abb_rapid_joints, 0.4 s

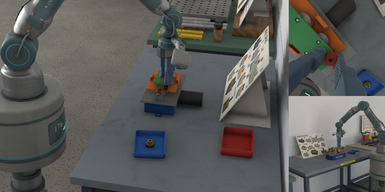R joints -20 30 101 0 48 166, 544 190 145, 0 -1 -100, 58 -82 0, 27. Torso joints 208. Base. Camera 867 -1450 941, -22 86 -46, 97 25 2
MoveAbsJ [-20.5,30.3,101.4,-0.5,48.3,165.5], vmax, fine, tool0;
g_MoveTo 27.1;
Set_torso [208.4];
Set_base [0.0,0.0,0.0];

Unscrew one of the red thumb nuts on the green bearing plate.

MoveAbsJ [-20.4,30.5,101.2,0.1,48.1,152.6], vmax, fine, tool0;
g_MoveTo 0.0;
Set_base [0.0,-0.2,0.0];
